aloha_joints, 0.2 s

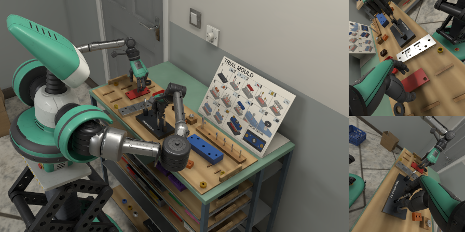R joints 85 49 -76 107 104 -62 -32, 451 -54 110, -2 5 -100, 9 99 4, 1, tips 15 37 124, 24 56 126, 7 50 125, -10 41 61, -22 40 55. L joints 87 53 -78 79 104 -83 -66, 538 269 73, 0 25 -97, 1 97 25, 64, tips 15 -8 124, 24 -87 126, 7 -86 126, -10 -40 66, -21 -39 59. Torso joints 240. Base. Camera -306 -1141 1121, 49 63 -61, 79 -61 0
[1.521, 0.918, -1.362, 1.377, 1.807, -1.455, -1.149, 0.66, 0.015, -0.008, 0.124, 0.024, -0.087, 0.126, 0.007, -0.086, 0.126, -0.010, -0.040, 0.066, -0.021, -0.039, 0.059, 1.479, 0.861, -1.329, 1.870, 1.821, -1.090, -0.554, 0.01, 0.015, 0.037, 0.124, 0.024, 0.056, 0.126, 0.007, 0.050, 0.125, -0.010, 0.041, 0.061, -0.022, 0.040, 0.055, 0.240, 0.000, 0.000, 0.000]

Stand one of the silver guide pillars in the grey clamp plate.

[1.521, 0.919, -1.362, 1.378, 1.808, -1.455, -1.149, 0.67, 0.015, -0.007, 0.124, 0.024, -0.087, 0.126, 0.007, -0.086, 0.126, -0.010, -0.040, 0.066, -0.021, -0.039, 0.060, 1.467, 0.861, -1.333, 1.867, 1.819, -1.085, -0.562, 0.00, 0.015, 0.041, 0.123, 0.023, 0.052, 0.124, 0.007, 0.049, 0.124, -0.010, 0.041, 0.061, -0.021, 0.040, 0.055, 0.240, 0.000, 0.000, 0.000]
